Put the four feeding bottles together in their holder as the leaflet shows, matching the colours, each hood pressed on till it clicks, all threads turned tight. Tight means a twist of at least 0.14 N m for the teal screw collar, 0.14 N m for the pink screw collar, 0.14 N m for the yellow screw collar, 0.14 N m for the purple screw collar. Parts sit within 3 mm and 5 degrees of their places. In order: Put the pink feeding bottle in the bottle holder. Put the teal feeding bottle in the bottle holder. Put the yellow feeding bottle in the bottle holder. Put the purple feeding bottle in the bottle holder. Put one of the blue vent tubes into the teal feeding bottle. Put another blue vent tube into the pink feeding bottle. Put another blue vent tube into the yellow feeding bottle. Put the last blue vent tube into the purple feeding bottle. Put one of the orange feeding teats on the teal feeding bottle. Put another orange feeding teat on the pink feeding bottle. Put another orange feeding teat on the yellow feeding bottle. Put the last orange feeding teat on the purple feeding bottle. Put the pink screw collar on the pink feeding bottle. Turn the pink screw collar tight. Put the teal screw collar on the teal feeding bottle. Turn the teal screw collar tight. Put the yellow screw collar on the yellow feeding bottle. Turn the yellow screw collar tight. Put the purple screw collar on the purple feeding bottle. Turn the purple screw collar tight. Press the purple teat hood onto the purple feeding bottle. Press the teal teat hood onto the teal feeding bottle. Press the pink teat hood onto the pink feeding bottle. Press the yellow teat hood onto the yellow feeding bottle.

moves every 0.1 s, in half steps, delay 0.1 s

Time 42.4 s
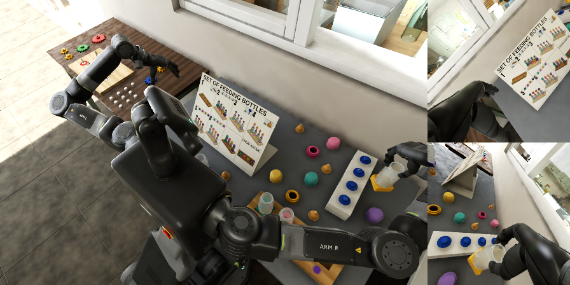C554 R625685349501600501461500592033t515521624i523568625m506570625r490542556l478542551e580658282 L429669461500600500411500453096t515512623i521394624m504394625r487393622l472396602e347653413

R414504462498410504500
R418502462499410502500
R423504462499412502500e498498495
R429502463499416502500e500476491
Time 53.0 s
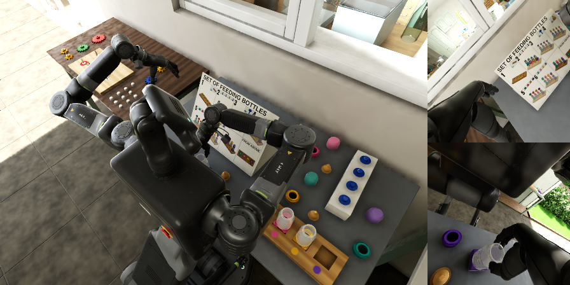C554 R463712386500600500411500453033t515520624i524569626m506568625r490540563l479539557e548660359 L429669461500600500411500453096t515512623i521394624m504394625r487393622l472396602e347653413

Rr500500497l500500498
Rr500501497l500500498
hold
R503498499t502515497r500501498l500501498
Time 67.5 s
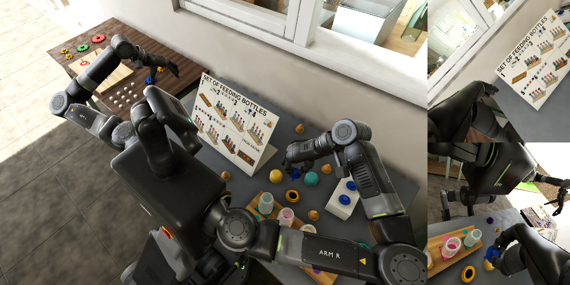C554 R543677346501600500401501516010t515531624i523558625m505555625r489543556l478541551e577647271 L429669461500600500411500453096t515512623i521394624m504394625r487393622l472396602e347653413

R397538455499444502500
R426582469498454504500t500513496i499493498
R461610483498462504500e508530527
R489608494498472504500
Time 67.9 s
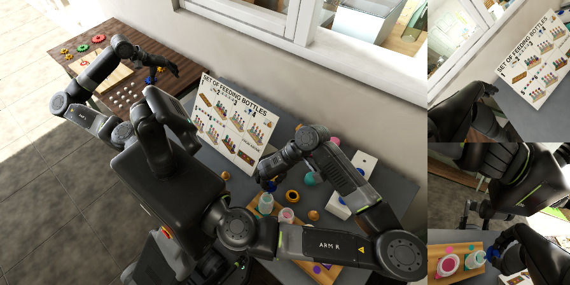C554 R525685339501600500402501480010t515531624i523557625m505555625r489543556l478541551e579648278 L429669461501600500411501453096t515512623i521394624m504394625r487393622l472396602e347653413

R501584498501484503500
R502554501
hold
R500508500t500511497i499494498m500495498
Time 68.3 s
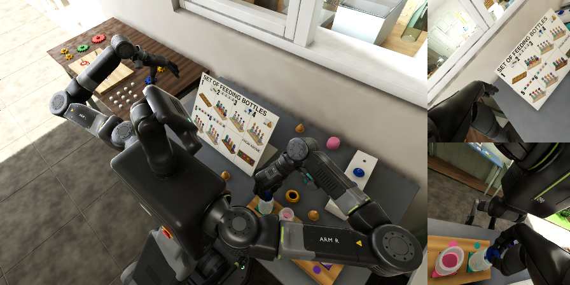C554 R524700339500600499405500470010t515531624i524557625m505555625r489543556l478541551e580654281 L429669461500600500411500453096t515512623i521394624m504394625r487393622l472396602e347653413

Rt500508498i499495498m500496498
hold
R503502499
Ri499496499
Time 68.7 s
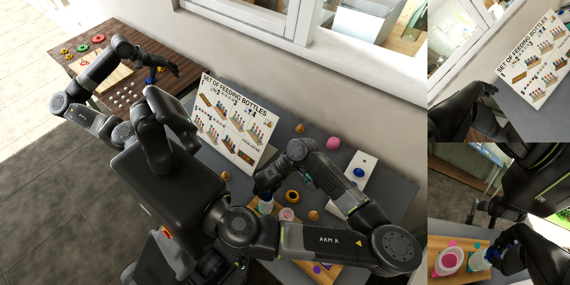C554 R524700339500600500405500470010t514531624i524557625m506555625r489543556l478541551e580655281 L429669461500600500411500453096t515512623i521394624m504394625r487393622l472396602e347653413

R504502500
hold
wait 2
R503506499
R503510499
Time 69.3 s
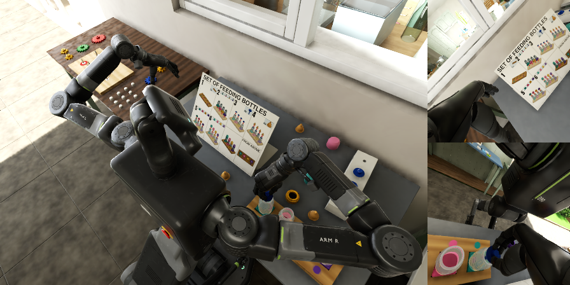C554 R525700339500600500405500470010t514531624i523557625m506555625r489543556l478541551e580655281 L429669461500600500411500453096t515512623i521394624m504394625r487393622l472396602e347653413

R503512499
R503514499
R503514499
R503514499
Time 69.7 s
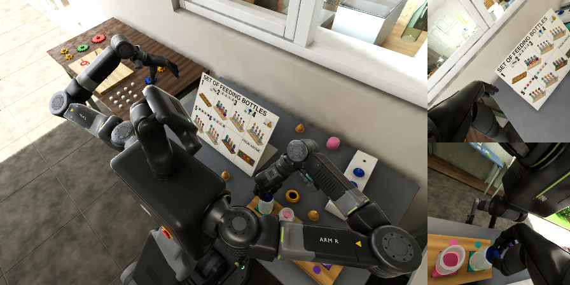C554 R525702339500600500405500470010t514531624i523557625m506555625r489543556l478541551e580655281 L429669461500600500411500453096t515512623i521394624m504394625r487393622l472396602e347653413

R503510499
hold
R503504499
hold
